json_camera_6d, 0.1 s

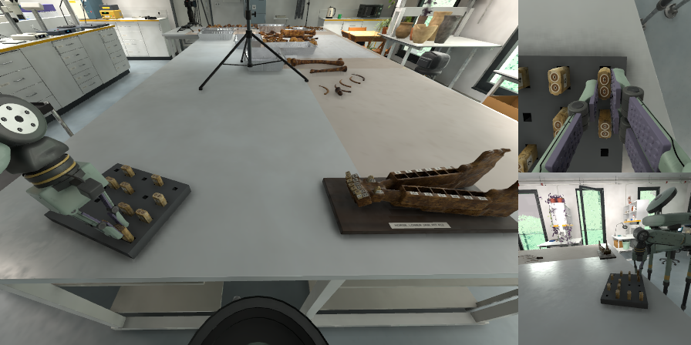R -316 118 420, 20 76 61, -35 64 -68, 13. Base. Head -1 43. Camera 451, 0 -73 -68
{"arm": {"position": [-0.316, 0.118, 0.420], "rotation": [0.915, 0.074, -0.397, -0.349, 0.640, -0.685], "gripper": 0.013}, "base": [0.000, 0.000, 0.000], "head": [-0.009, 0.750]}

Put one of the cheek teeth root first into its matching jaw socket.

{"arm": {"position": [-0.317, 0.094, 0.399], "rotation": [0.915, 0.074, -0.397, -0.349, 0.640, -0.685], "gripper": 0.008}, "base": [0.000, 0.000, 0.000], "head": [-0.009, 0.750]}
